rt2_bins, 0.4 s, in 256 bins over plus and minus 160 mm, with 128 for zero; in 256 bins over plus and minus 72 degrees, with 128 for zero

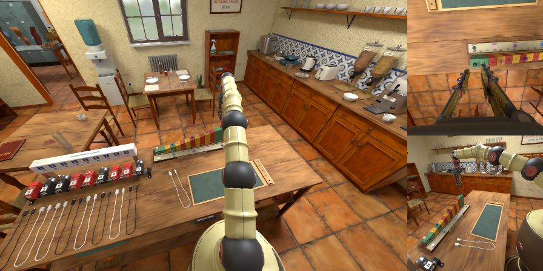R 670 -534 300, 0 1 -100, 40 92 1, 30. Base. Camera 46 133 947, 57 -45 -69, -61 -79 0

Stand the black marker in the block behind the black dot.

0 126 130 128 128 128 128 198 128 128 128
